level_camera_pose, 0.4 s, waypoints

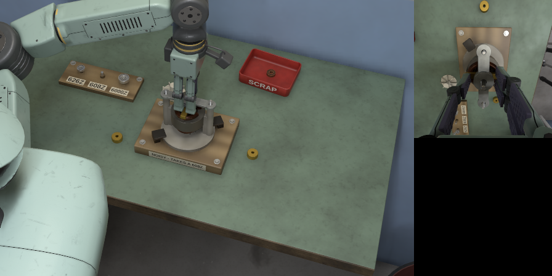R -9 1023 943, 0 100 0, -29 0 -96, 44. Base. Camera 1166, 2 78 63, 100 -3 0
R498756486500600500471500404044 B500500500

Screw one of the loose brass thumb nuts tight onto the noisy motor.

R497745485509599512472514405040
